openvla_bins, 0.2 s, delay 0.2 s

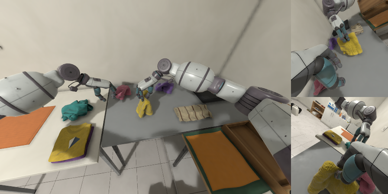R -17 10 673, -14 76 63, -95 7 -30, 3, tips 22 39 153, 30 62 155, 6 63 154. L -248 4 651, 8 71 70, -87 40 -30, 36, tips 21 -30 153, 30 -86 155, 6 -86 155. Base. Head -10 42. Camera 1414, 0 -74 -67

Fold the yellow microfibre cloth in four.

138 123 133 127 124 135 0 128 128 128 128 128 128 128 128 128 128 128 128 128 128 128 76 128 128 128 128 128 128 128 128 128 128 128 128 128 128
